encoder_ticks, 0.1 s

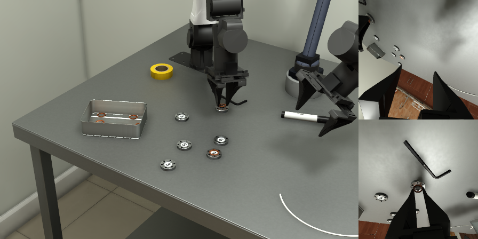R joints 51 -6 132 37 90 -1, 221 -104 24, 18 21 -96, -79 61 -1, 20. L joints 20 -32 140 35 74 19, 262 163 98, 45 -46 -77, 21 89 -40, 75. Camera 1264 657 771, -64 -56 -53, -65 76 0
2629,1984,3549,2474,3077,2034,20,2273,1679,3643,2452,2889,2264,75

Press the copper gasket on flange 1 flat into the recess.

2629,1986,3546,2469,3078,2031,10,2273,1679,3643,2452,2889,2264,75
